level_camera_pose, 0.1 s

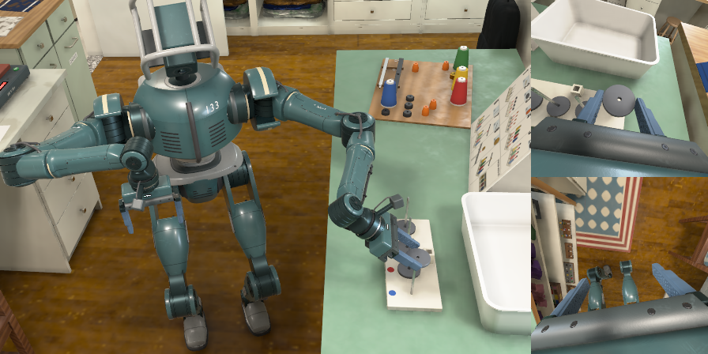R -335 958 1023, 0 100 0, -97 0 -23, 110. L 274 1011 926, 76 64 -9, -12 1 -99, 55. Base. Camera 1168, -4 63 77, 100 7 0
R416740506500600500403500477110 L569753482576564491488501401055 B500500500

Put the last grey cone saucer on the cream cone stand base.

L568754482576564491488501401045
